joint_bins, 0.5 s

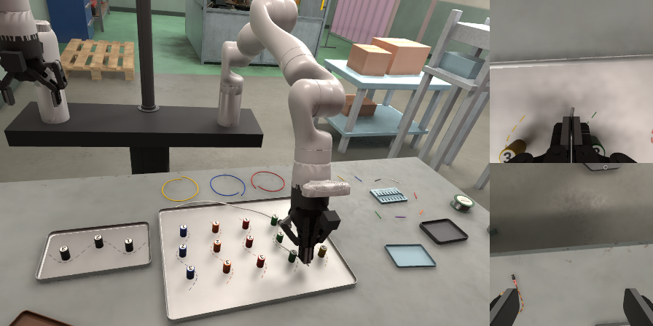R joints -18 32 -55 85 27 77 141, 501 -210 204, 0 0 -100, 0 100 0, 85. L joints -1 62 5 44 -6 51 3, 851 365 42, 38 1 -92, 4 -100 0, 1. Camera 1249 96 529, -81 23 -54, 19 97 12

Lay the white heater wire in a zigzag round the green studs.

128 128 128 128 128 128 128 255 118 156 103 72 128 160 194 71
